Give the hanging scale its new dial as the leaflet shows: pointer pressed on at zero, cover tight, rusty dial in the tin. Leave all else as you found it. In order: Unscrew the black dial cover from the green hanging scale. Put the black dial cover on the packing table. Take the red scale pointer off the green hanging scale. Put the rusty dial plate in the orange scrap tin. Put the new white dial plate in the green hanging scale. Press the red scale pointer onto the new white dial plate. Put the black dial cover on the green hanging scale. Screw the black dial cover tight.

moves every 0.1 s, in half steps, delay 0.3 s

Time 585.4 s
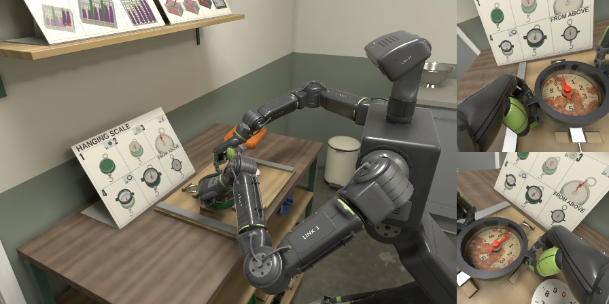C526 R491651525494594466402500518000t515536624i516559625m507545563r490543555l478542551e583596577 L486656484506594534598500482003t517466606i518441608m506455563r490457556l478458551e519641393

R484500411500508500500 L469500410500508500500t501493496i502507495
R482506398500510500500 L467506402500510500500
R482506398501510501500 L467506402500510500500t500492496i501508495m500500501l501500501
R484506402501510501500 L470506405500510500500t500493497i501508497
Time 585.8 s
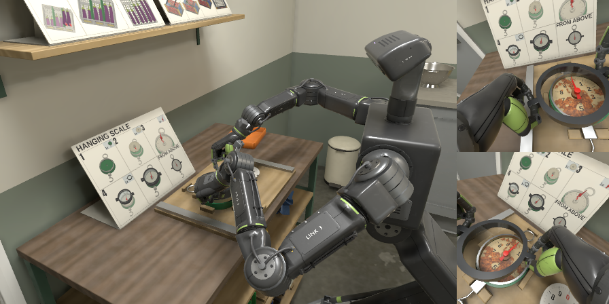C526 R489646513493594466402500521000t515536624i516559625m507545563r490543555l478542551e576594572 L482652472507594533598500479003t519466606i519442608m506454562r490457555l478458550e521637382

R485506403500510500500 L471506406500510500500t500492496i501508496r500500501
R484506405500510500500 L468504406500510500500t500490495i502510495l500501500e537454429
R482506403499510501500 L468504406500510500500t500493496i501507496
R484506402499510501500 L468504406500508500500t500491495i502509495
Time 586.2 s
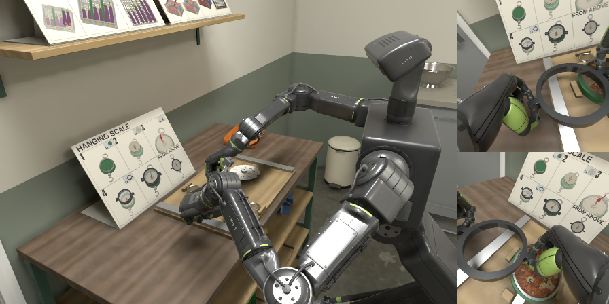C526 R484648491491594468404500529000t515536624i516558625m507545563r490543555l478542551e563595557 L474654451510594533596500471003t519466606i518442608m506454563r490456556l478458551e529630363

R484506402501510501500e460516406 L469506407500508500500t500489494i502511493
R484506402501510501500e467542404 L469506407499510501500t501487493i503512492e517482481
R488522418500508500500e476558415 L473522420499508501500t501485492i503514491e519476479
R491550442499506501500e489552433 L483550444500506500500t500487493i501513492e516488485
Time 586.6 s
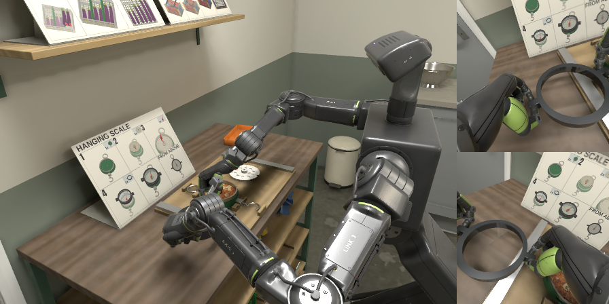C526 R480650469488594468407500536000t515536624i516558625m507545563r490543555l478542551e553597538 L467656430512594532594500465003t519466606i518442608m506454563r490457556l478458551e537621351

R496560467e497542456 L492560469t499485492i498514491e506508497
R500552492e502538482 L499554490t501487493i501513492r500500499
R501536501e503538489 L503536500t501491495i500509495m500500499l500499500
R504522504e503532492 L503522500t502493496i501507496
